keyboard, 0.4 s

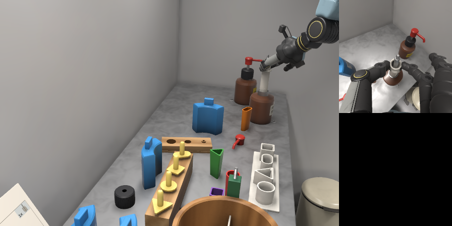R 399 380 1271, -39 64 67, 84 -5 54, 25, tips 0 -25 175, 30 95 176, 0 23 178, -30 94 176. Base. Camera 623, 0 42 91, 100 -1 0

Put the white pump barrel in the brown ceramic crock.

> f33 x15
